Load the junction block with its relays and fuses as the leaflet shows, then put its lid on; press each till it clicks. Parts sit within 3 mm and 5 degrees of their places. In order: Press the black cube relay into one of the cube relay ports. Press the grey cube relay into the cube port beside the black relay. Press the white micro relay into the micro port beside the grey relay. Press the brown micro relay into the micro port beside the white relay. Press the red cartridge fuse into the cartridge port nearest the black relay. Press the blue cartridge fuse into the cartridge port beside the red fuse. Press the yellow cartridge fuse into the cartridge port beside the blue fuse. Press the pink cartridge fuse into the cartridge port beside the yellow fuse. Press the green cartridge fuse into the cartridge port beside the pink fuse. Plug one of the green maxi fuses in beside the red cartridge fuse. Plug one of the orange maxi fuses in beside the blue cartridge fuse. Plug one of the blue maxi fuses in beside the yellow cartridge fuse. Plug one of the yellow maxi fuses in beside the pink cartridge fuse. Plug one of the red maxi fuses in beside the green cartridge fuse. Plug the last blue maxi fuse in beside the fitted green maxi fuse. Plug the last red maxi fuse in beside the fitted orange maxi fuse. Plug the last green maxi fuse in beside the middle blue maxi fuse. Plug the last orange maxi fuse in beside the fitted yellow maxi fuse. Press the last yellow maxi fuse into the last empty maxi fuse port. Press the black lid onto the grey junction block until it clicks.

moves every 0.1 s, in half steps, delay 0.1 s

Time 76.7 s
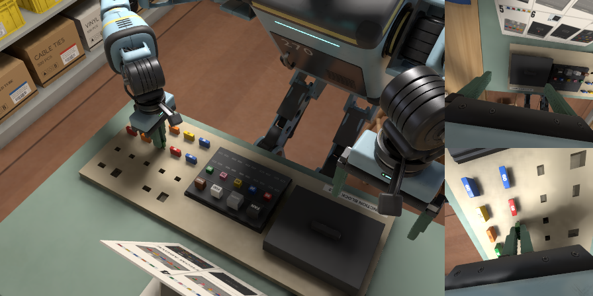C550 R450691422499600500447500415008e426630495 L548633333500600500421500561110e616604360

R511460494
R523464488
R543468475
R565476465
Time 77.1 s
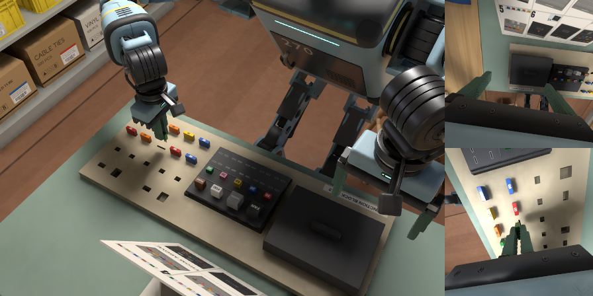C550 R455683419499600500447500415008e428626491 L548633333500600500421500561110e616604360

R587486454e530486425
R602496446e540488413
R609500440e549494408
R610500439e556500409
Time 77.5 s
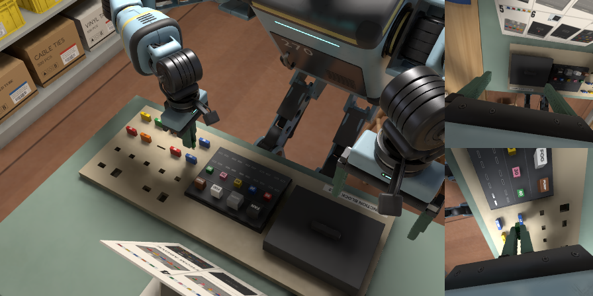C550 R476681408498600500447500415008e436624473 L548634333500600500421500561110e616604360

R610500442e564500412
R610502444e571496417
R610500442
R606502444
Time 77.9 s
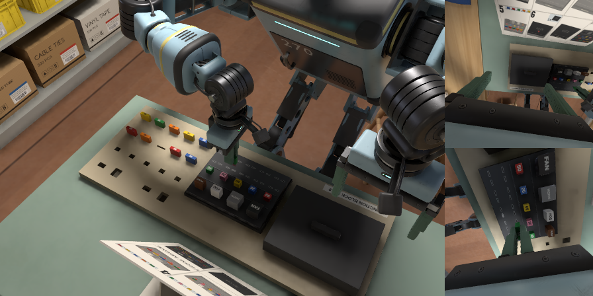C550 R501681395498600500447499415008e452623454 L548633333500600500421500561110e616604360

R590508452
R571514460
R547520473e542508473
R526522486
